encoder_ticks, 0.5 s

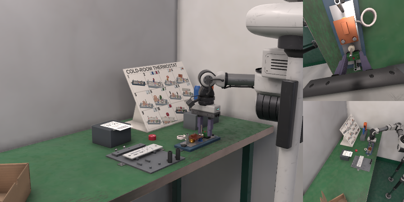R joints 82 91 -86 128 -87 92 -47, 598 -113 838, 1 1 -100, 100 7 1, 35. Torso joints 552. Base. Camera -295 1022 1284, 71 -67 -21, -68 -73 -1
2978,3087,1067,3506,1064,3093,1510,35,552,0,0,2048

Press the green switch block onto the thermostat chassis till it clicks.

2979,3078,1059,3506,1054,3092,1511,1,550,0,0,2048
